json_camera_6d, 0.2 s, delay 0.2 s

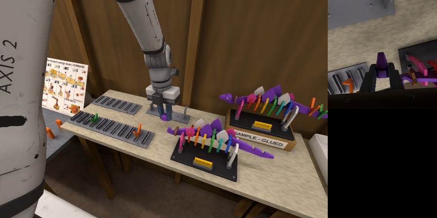R 7 28 585, 11 83 55, 86 20 -47, 21. Base. Camera 471, 1 -79 -61
{"arm": {"position": [0.007, 0.028, 0.585], "rotation": [0.498, -0.523, 0.691, 0.860, 0.198, -0.469], "gripper": 0.021}, "base": [0.000, 0.000, 0.000]}

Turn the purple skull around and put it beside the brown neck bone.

{"arm": {"position": [0.010, 0.025, 0.570], "rotation": [0.210, -0.591, 0.779, 0.966, 0.002, -0.259], "gripper": 0.000}, "base": [0.000, 0.000, 0.000]}
